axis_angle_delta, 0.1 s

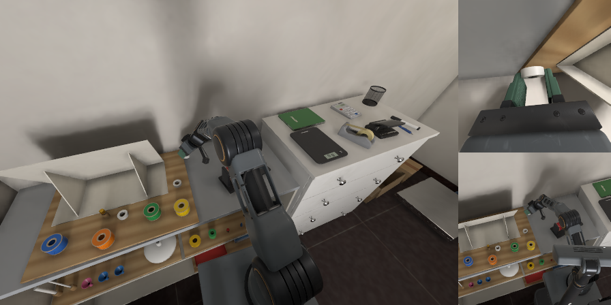R 656 170 57, 29 53 -79, -69 69 21, 35. Base. Camera 18 142 658, 67 -21 -71, -30 -95 0

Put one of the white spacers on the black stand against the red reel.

position: -0.9 -2.9 0.2; rotation: 0.02 0.63 -0.78 9.0; gripper: 3.0
base: 0.0 0.0 0.0
